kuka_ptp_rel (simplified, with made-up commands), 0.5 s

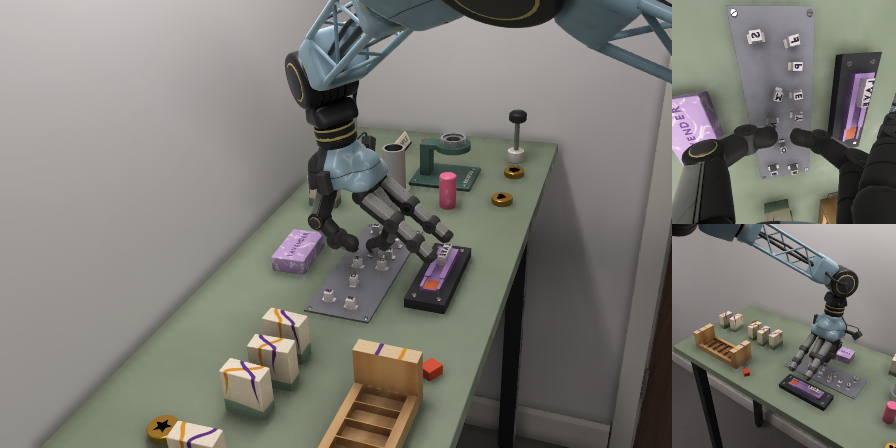R joints -5 61 -53 88 46 67 143, 685 -320 42, -17 6 -98, -92 36 18, 14, tips 0 -20 158, 30 125 156, 0 18 160, -30 124 157. Torso joints 519. Camera 563 624 606, 15 -87 -48, -99 -13 -7

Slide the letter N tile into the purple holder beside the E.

PTP_REL {A1 0.60, A2 1.62, A3 0.31, A4 -2.43, A5 -0.24, A6 1.25, A7 1.73}
GRIP(14.7)
SET_index({index_x 0.0, index_y -0.9, index_z -0.1})
